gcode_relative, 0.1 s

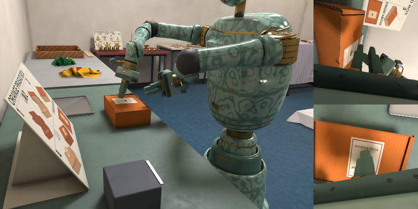R 572 -123 95, 32 15 -93, 45 -89 1, 0. L 469 -55 132, 96 6 -28, 28 2 96, 13. Base. Camera 747 902 428, -30 -89 -34, -95 30 4

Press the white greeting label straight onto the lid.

T1 G91 G1 X-4.6 Y-0.5 Z-2.1 A0.0 B0.0 C0.0 S0.5
T2 G91 G1 X-1.4 Y14.5 Z8.0
